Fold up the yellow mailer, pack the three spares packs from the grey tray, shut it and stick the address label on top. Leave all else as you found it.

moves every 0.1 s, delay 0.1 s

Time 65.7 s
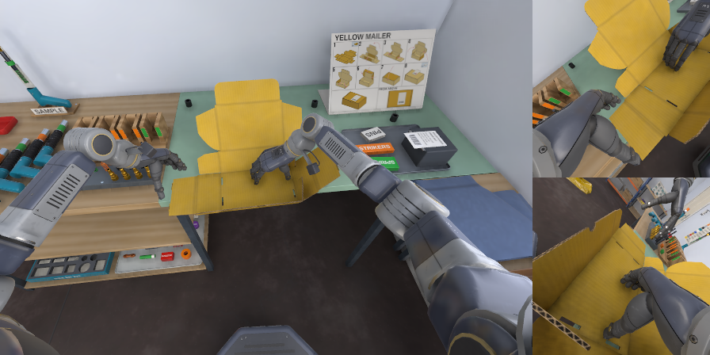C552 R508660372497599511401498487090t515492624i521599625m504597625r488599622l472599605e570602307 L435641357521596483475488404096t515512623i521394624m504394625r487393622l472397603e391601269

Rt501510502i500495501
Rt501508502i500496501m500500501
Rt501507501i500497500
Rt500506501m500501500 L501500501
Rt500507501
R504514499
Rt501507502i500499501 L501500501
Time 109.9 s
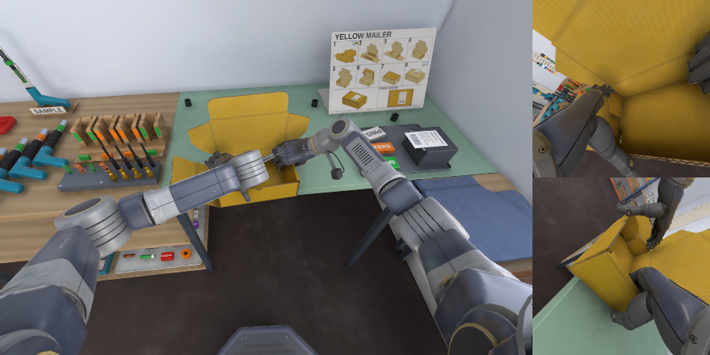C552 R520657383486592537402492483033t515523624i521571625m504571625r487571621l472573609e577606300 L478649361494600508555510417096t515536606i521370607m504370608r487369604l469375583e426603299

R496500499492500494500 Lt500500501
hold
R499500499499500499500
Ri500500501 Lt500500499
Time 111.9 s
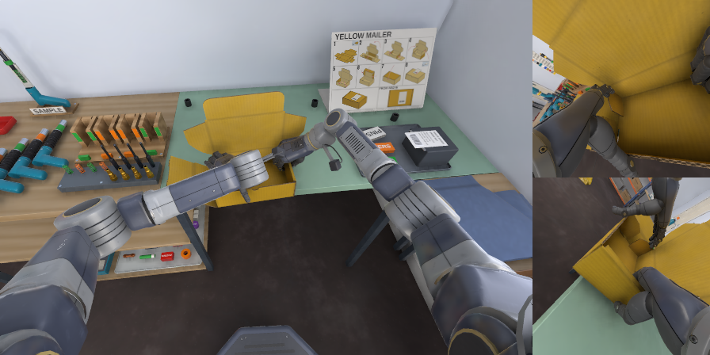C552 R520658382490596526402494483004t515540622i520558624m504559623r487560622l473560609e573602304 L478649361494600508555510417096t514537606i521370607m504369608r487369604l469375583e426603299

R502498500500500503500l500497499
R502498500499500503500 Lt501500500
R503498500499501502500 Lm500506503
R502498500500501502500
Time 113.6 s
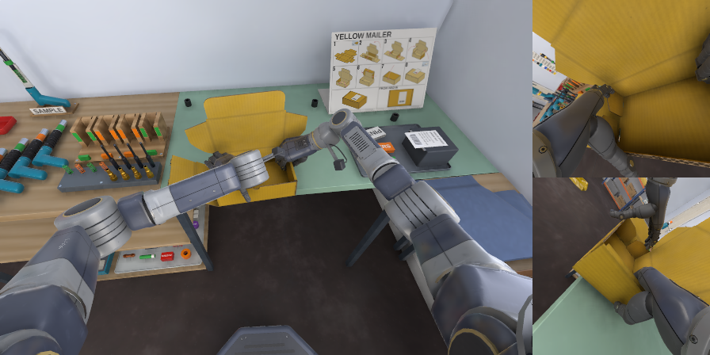C552 R521657383484596525402488483003t515539622i521557625m504558624r488559621l473560609e573602304 L478649361494599508555510417096t515537605i521370607m503370609r487369604l469375583e426603299

R502503497521501500500t503512496 Lt500499500
R503503496523502500500t502510496i499493497m500495497l501497499
R503503497523502500500t501509497i499494498r500499500 Lm501505502
R502504497523501499500t501509497i500495498 Lm500505502
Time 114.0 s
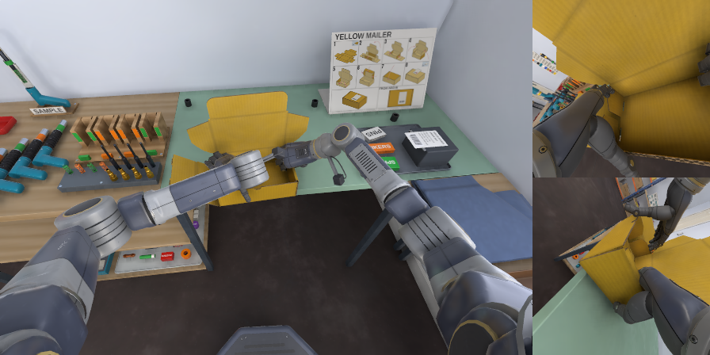C552 R522658383486585550402494482005t516538623i521557624m504558624r487559621l472559609e581611294 L478649361494599508555510417096t515536606i521370607m504370609r487369604l469375583e426603299

R502506498518501499500t499510497m500495498l501500500
R502514498t497510497
R502520498505499500500t498512496m500498501 Lm499504502
R502523498l499500500
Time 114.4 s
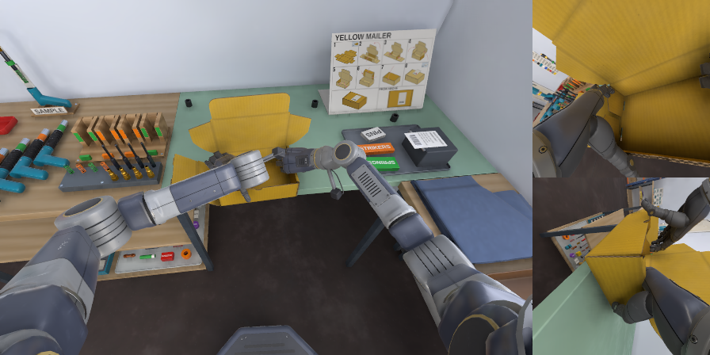C552 R523657384488573567401499484005t518537624i521557624m504557623r487558621l473558609e583618286 L479649361494599508555510417096t515536606i521370607m505371608r487369604l469375583e426603300

R503525498 Lm499503502
R503527498 Lm498503502
R503528498
R503528498505498501500 Lm498502502
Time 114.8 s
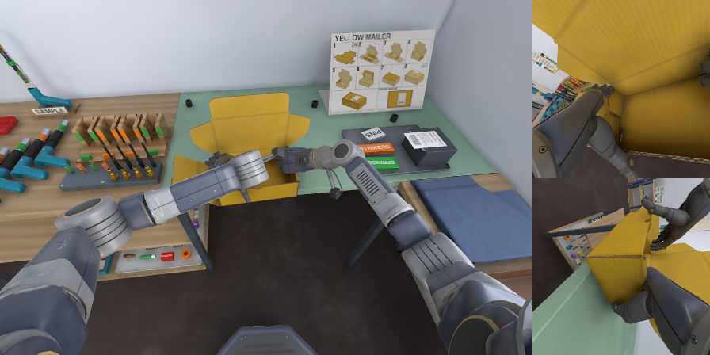C551 R523658385489574567401500484005t518537624i521557624m504558625r487558621l472558609e583618288 L479649362494600508555510417096t515536606i521370607m505371608r487369604l469375583e426603301

hold
hold
R503529497t499519492i499491497m501495498r500498500
R503531497t501529485i499485494m501493496r501497499l500499500 Lm499502501
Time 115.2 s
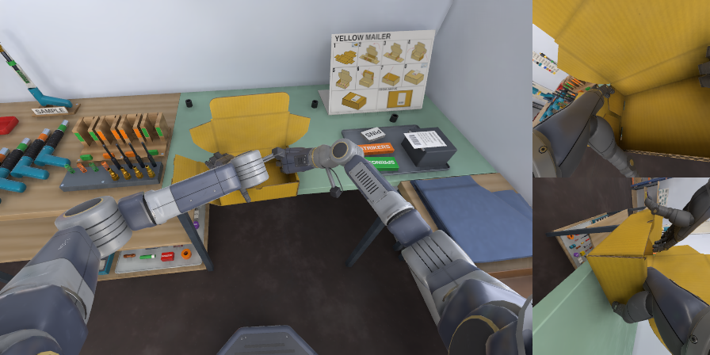C551 R523658385490573567402503483005t518537624i521557624m504557625r487558621l472558609e583617289 L479649362494600508555510417096t515536606i521370607m504370609r487369604l469375583e427603301

R503532497t501530485m500493496r501497499
R503533497i499484494m500492497r500497499
R502503503499500500500l500499500 L502502503500500500500m499501501
hold
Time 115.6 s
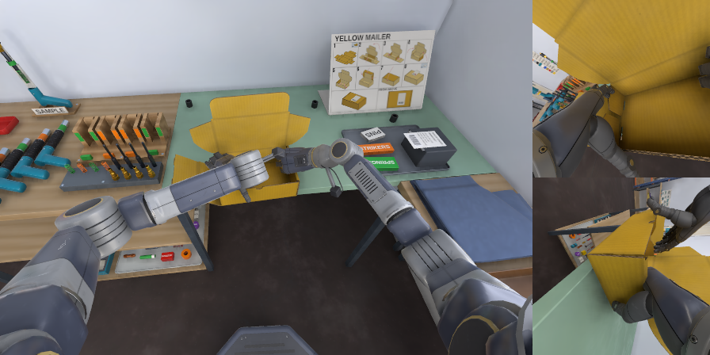C551 R523657386491573568402505481003t519538623i522557624m504557624r488556621l472557609e583617290 L479649362494600508555510417096t515536606i521370607m504370609r487369604l469375583e427603301

L501501502499500500500
R499503497507498502500 L500500498
hold
R500503497i497485493r501497499l500499500
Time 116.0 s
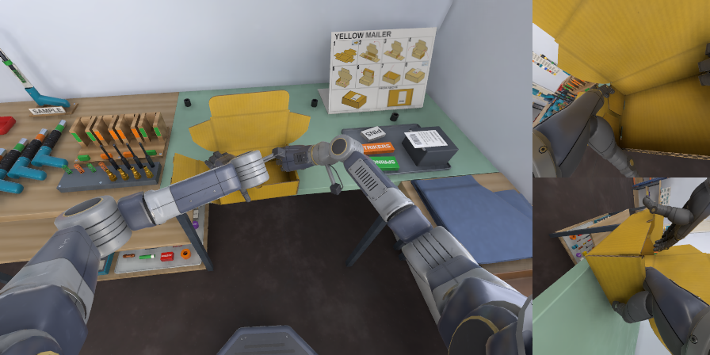C552 R522657385492575566402504483003t519538623i523557625m504557625r487556621l472557609e582616288 L478649361494599508555510417096t515536606i521370607m503369608r487369604l469375583e426603299

Rt500522490i497489495m500495497r501498499
Rt499515494i498493497m500497498 Lm501502501
Rt498511496i500495498m500498498r500499500 L500501500
Rt498508497i500497499m500499499r499500500 L499502501
Rt498505499i500498500m500499500 L499501503m501502501
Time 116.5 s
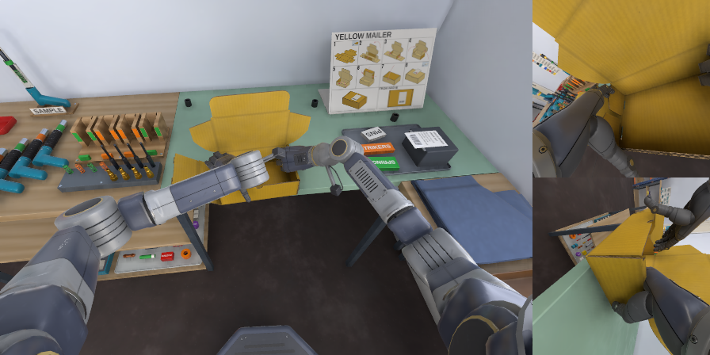C552 R523657385492574567402504483005t518537624i521557625m504557625r488557621l472556609e583616288 L479649361494599508555510417096t515536606i521370607m503370608r487369604l469375583e426603299

Rt498504499i500499500m500499500 L499501504
Rt498503499r501500500 L499500504
Ri500499500m501500500l500501500 L500499504
Rt498503499 Lm501500501
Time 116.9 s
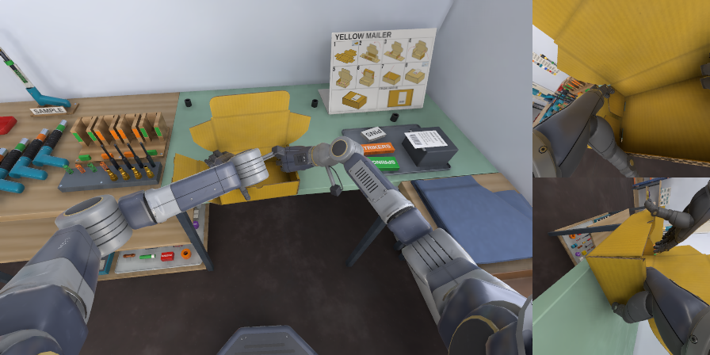C552 R523657385491574567402504483007t518536624i521558625m504558625r487557621l473556609e583616288 L478649362494599508555510417096t515536606i521370607m504371608r487369604l469375583e426603300

Rt498503499i500499500
Rr500501500 L499500500m501500500
Rt498503499i500500499l500501500 Lt501500501m501500500
Lm501499500
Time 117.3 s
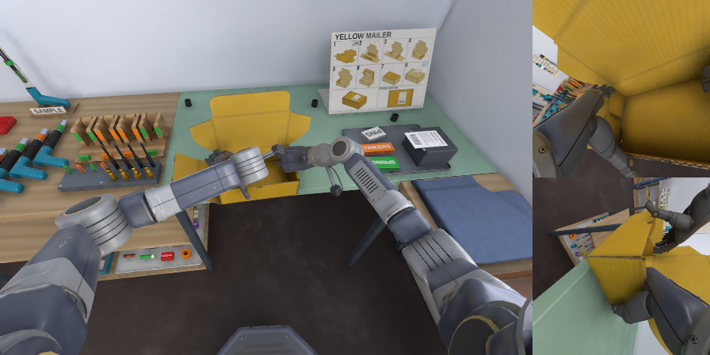C552 R523657385491574567402504483008t517535624i521558626m505558625r488557621l473557609e583617288 L478649363494600508555510417096t515536606i521370607m504371609r487369604l469375583e426603300

hold
Rt498502499
Rt499501500 L499500500500502500500
Rt501500500 L497499500501504501500
Rt500499500i500502500m500502500r500502500l500502500 L496499500501506501500m499500500
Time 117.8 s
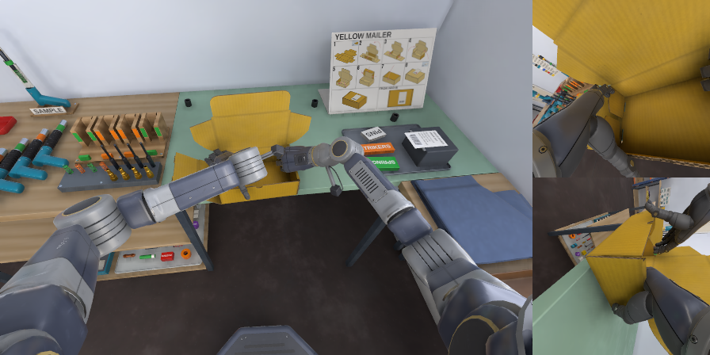C552 R523657385491574567402504483009t517534624i521559625m505558625r488558621l473558609e583617287 L478649363494599508553510416096t515536607i521370607m505370609r487369604l469375583e426603299

Rt500497500i500504500m500504500r500504500l500503500 L496499501501506501500
Rt500497500m500504500r500504500l500504500 L497499500501504500500
Lt500500499
Rt500498500m500502500r500502500l500505500
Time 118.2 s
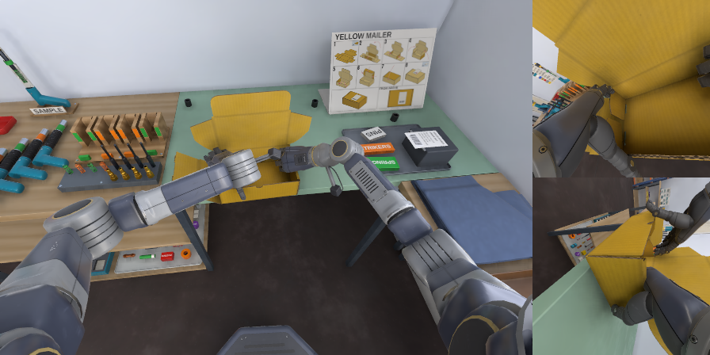C552 R523657385491574567402504483015t517531624i521562625m505562625r488562621l473561609e583617287 L476649363494599510547512413096t515536606i521370607m504370609r487369604l469375583e422603298

Rt499499500i500501501m500502500r500502500
Rt498499500l500503500
Lt500500501
Rl500501500
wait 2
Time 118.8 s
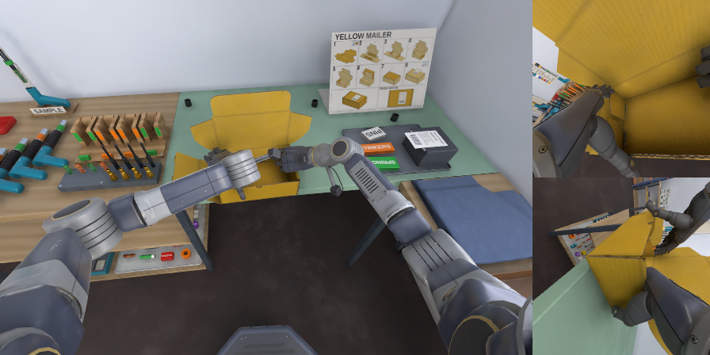C552 R523657385491574567402504482018t515530624i521563626m504564625r488564621l473566609e583617287 L476649363494599510547512413096t515537606i521370607m504370609r487369604l469375583e422603298

Rm499500500
hold
L499499499
hold
L499499499
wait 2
L500491498t500495504i500508506m500507505r500506505l502505506
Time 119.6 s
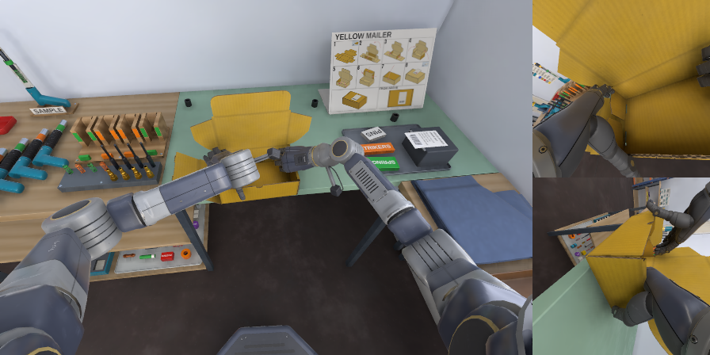C552 R523657385491574567402504482018t515530624i521563626m504564625r488564621l473566609e583617287 L476648363494599510547512413096t515537606i521370607m504370609r487369604l469375583e422603298

L501482497500501500500t500488510i500514511m500513510r500512510l503510511
L502477498498507501500i500514510m500513510r500511509e494487505
L502478500496512501500t500491507i500513509m500512509r500511508l501510509e490484505
L502481503496512500500t500494503i500513507m500512507r500512508l500511509
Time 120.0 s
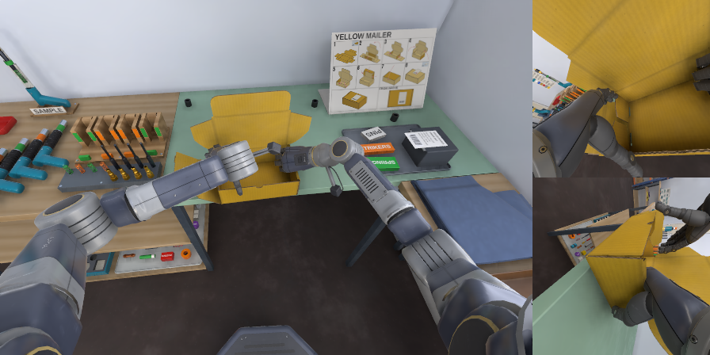C552 R523657385491574567402504482018t515530624i521563626m504564625r488564621l473566609e583617287 L477641363494599509541511409096t515526616i521384618m504382619r487381614l472384593e420600299

L503485505496509500500t500495502i500513506m500513505r500511507l500511508
L505491506497508500500t500496502i500507503m500512503r500512504l500509506
L506498506498508500500t500494503m500504501r500506502
L506505506498507500500t500492504i500504500m500504500r500505500
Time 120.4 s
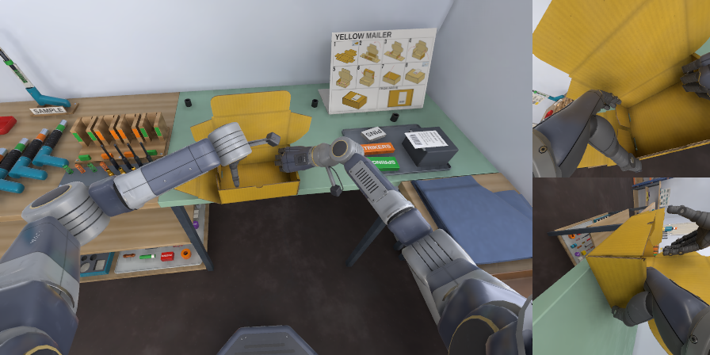C552 R523657385491574567402504482018t515530624i521563626m504564625r488564621l473566609e583617287 L478636365495600504527506404096t515519619i521396625m504398625r487395621l472397603e418595301

L505509506497507500500t500492504i500504501m500502500r500503500l500502501
L504515506497508500500t500498500i500503501m500501500r500503500
L504519505498507500500t500487503i500508502m500505501
L503523503499504500500t500497501i500501500m500501500l500499499e502506498
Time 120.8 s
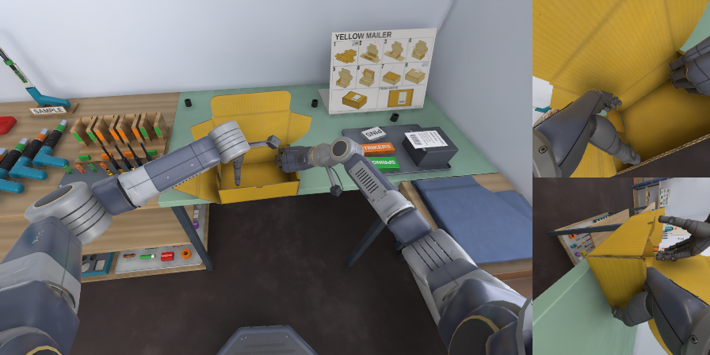C552 R523657385491574567402504482018t515530624i521563626m504564625r488564621l473566609e583617287 L480641368495600500516501401096t515511623i521401626m504399625r488399622l472400604e419595301

L501525503t500500501i500498499e503507497
L500526502l500498499e504509496
L500526501t500501500m500499500l500498499e504510496
L500524501t500497500l500502501e503509496
